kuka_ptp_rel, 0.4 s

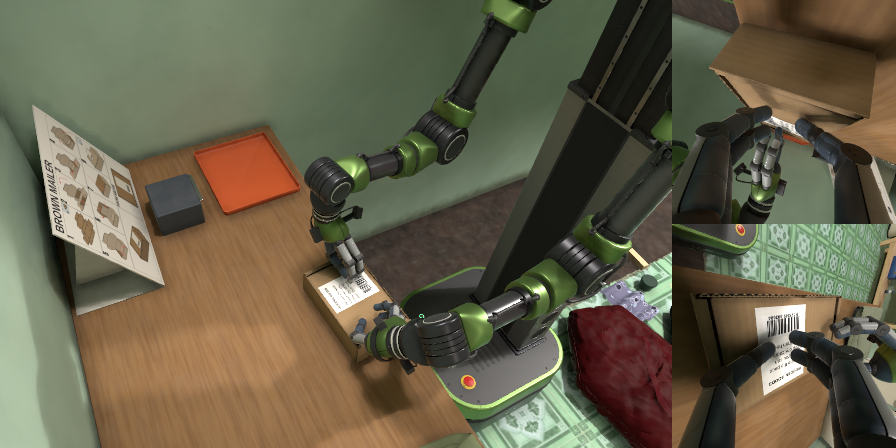R joints -12 19 87 -2 -106 -91, 544 -34 90, -14 60 -79, -17 77 62, 15, tips 0 -18 146, 12 14 147, -12 14 147. L joints 3 11 88 38 -72 -163, 555 84 85, -20 -73 -65, 96 0 -29, 25, tips 0 21 145, 12 -21 147, -12 -21 146. Torso joints 652. Base. Camera 915 514 1019, -34 -56 -76, -88 46 5

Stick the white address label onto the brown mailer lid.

R: PTP_REL {A1 -2.62, A2 0.99, A3 -1.62, A4 0.01, A5 0.55, A6 2.64}
R: GRIP(18.3)
R: SET_thumb({thumb_x 0.0, thumb_y 2.9, thumb_z 0.4})
L: PTP_REL {A1 0.01, A2 -0.05, A3 0.09, A4 0.00, A5 -0.02, A6 0.00}
L: GRIP(39.8)
L: SET_thumb({thumb_x 0.0, thumb_y 1.0, thumb_z 0.0})
